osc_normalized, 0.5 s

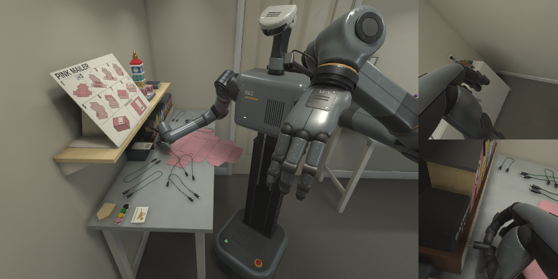R 158 -672 23, 21 -35 -91, -90 -42 -5, 0, tips 17 33 107, 25 55 109, 6 45 64, -14 43 57. L 556 240 524, 0 0 -100, -100 0 0, 96, tips 17 13 122, 29 -106 123, 6 -107 125, -18 -107 121. Base. Camera 871 301 743, -68 -53 -51, -61 79 0

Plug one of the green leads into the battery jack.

[0.005, -0.004, -0.001, 0.000, 0.000, 0.000, 1.00, 0.008, 0.042, -0.019, -0.006, -0.029, -0.021, 0.000, 0.000, 0.000, 0.000, 0.000, 0.000, 0.000, 0.000, 0.000, 0.000, 0.000, 0.000, -1.00, 0.000, 0.000, 0.000, 0.000, 0.000, 0.000, 0.000, 0.000, 0.000, 0.000, 0.000, 0.000, 0.000, 0.000, 0.000]
